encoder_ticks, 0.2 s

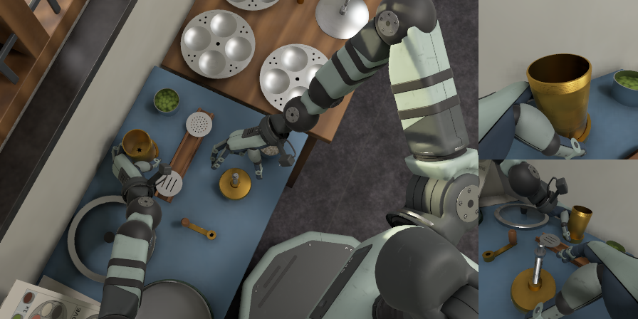R joints 123 34 11 126 -22 11 -38, 410 -93 63, -21 53 -82, 93 36 0, 81, tips 12 -11 103, 20 87 105, 5 90 105, -9 34 55. L joints 91 20 52 85 6 24 -8, 607 -4 16, 12 -66 -74, -98 -19 1, 64, tips 12 0 105, 19 -76 106, 6 -77 105, -9 -36 46. Torso joints 705. Base. Camera 252 125 1272, 13 -19 -97, -80 -61 1
3447,2435,2172,3484,1799,2179,1616,81,12,-11,103,20,87,105,5,90,105,-9,34,55,3081,2280,2639,3014,2112,2325,1957,64,12,0,105,19,-76,106,6,-77,105,-9,-36,46,705,0,0,2048

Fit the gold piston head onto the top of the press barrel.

3411,2417,2193,3488,1792,2216,1612,81,12,-11,104,20,89,104,5,90,105,-9,34,54,3081,2280,2640,3013,2113,2321,1959,49,14,-39,99,17,-58,105,5,-57,102,-9,-36,47,705,0,0,2048
